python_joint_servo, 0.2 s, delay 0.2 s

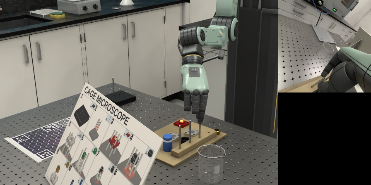R joints -18 5 98 17 -67 -26, 560 237 107, 3 4 -100, 73 68 5, 4, tips 19 39 149, 21 73 150, 8 52 89, -13 49 79. Torso joints 767. Camera 1519 1018 660, -63 -69 -36, -73 68 -3
arm.servo_j([-0.320, 0.093, 1.706, 0.297, -1.167, -0.457])
arm.gripper.move(0.004)
arm.move_thumb(0.019, 0.039, 0.149)
arm.move_index(0.021, 0.073, 0.150)
arm.move_middle(0.008, 0.052, 0.089)
arm.move_ring(-0.013, 0.049, 0.079)
torso.move(0.767)

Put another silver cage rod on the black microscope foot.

arm.gripper.move(0.000)
arm.move_thumb(0.019, 0.046, 0.149)
arm.move_index(0.022, 0.064, 0.150)
arm.move_ring(-0.013, 0.048, 0.080)
